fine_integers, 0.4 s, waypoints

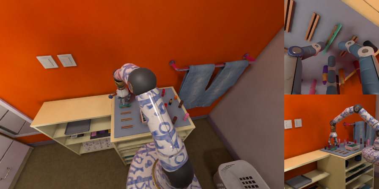R 554 183 918, 0 -1 -100, 100 -3 0, 31, tips 0 -23 147, 20 12 147, -20 12 147. Base. Camera 19 137 1551, 67 -12 -73, -18 -98 0
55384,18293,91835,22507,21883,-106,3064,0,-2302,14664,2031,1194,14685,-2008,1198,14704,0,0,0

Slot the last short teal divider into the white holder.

55317,18244,88077,22301,22064,82,1417,0,-1495,14663,1265,741,14686,-1218,731,14707,-5,-10,-1
